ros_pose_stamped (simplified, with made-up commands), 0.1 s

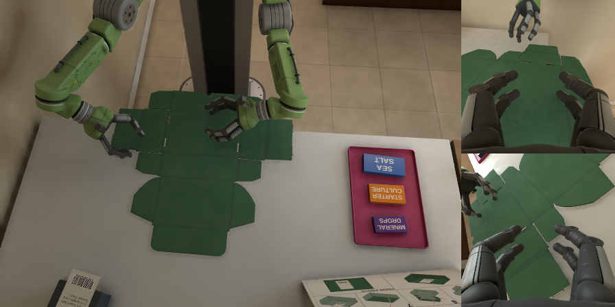R 538 -197 927, 15 69 -70, 78 -52 -35, 52, tips 18 -34 147, 18 34 147, -18 34 147, -18 -34 147. L 447 27 914, 10 -94 -33, -99 -11 1, 66, tips 18 41 147, 18 -41 147, -18 -41 146, -18 41 147. Base. Camera 1032 132 1932, -43 -4 -90, -6 100 -1
right_pose: {position: {x: 0.5377, y: -0.1968, z: 0.9274}, orientation: {x: -0.840, y: -0.381, z: -0.229, w: 0.309}}
right_gripper: {position: 0.0524}
right_thumb: {thumb_x: 0.0184, thumb_y: -0.0343, thumb_z: 0.1467}
right_index: {index_x: 0.0184, index_y: 0.0342, index_z: 0.1468}
right_middle: {middle_x: -0.0184, middle_y: 0.0342, middle_z: 0.1468}
right_ring: {ring_x: -0.0184, ring_y: -0.0340, ring_z: 0.1468}
left_pose: {position: {x: 0.4468, y: 0.0275, z: 0.9135}, orientation: {x: 0.608, y: -0.543, z: 0.429, w: 0.390}}
left_gripper: {position: 0.0661}
left_thumb: {thumb_x: 0.0184, thumb_y: 0.0413, thumb_z: 0.1470}
left_index: {index_x: 0.0184, index_y: -0.0409, index_z: 0.1465}
left_middle: {middle_x: -0.0184, middle_y: -0.0406, middle_z: 0.1463}
left_ring: {ring_x: -0.0184, ring_y: 0.0408, ring_z: 0.1465}
base: {forward: 0.0000, left: 0.0000, turn_left: 0.000}

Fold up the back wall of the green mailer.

right_pose: {position: {x: 0.5395, y: -0.2022, z: 0.9272}, orientation: {x: -0.822, y: -0.375, z: -0.250, w: 0.349}}
right_gripper: {position: 0.0526}
right_thumb: {thumb_x: 0.0184, thumb_y: -0.0349, thumb_z: 0.1460}
right_index: {index_x: 0.0184, index_y: 0.0343, index_z: 0.1470}
right_middle: {middle_x: -0.0184, middle_y: 0.0335, middle_z: 0.1472}
right_ring: {ring_x: -0.0184, ring_y: -0.0342, ring_z: 0.1470}
left_pose: {position: {x: 0.4362, y: 0.0077, z: 0.8952}, orientation: {x: 0.600, y: -0.543, z: 0.436, w: 0.394}}
left_gripper: {position: 0.0665}
left_index: {index_x: 0.0184, index_y: -0.0415, index_z: 0.1469}
left_middle: {middle_x: -0.0184, middle_y: -0.0410, middle_z: 0.1467}
left_ring: {ring_x: -0.0184, ring_y: 0.0415, ring_z: 0.1469}
base: {forward: -0.0001, left: 0.0000, turn_left: 0.000}
